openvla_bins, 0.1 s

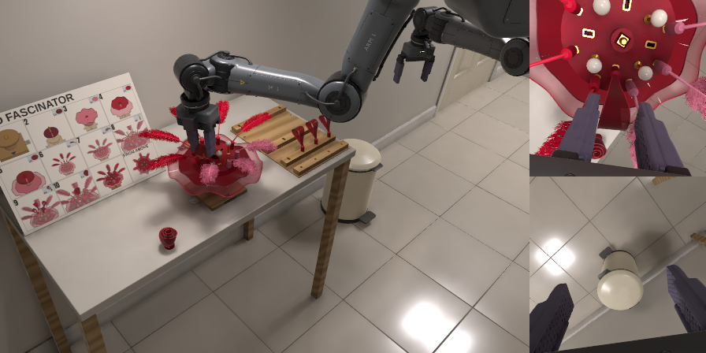R 503 -340 1628, -5 77 63, -97 10 -21, 94. L -157 -72 1202, 5 79 61, 91 22 -36, 37. Base. Camera 1703, 5 -77 -63

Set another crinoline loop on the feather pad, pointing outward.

128 128 128 128 128 128 255 128 128 128 128 128 128 100 128 128 128
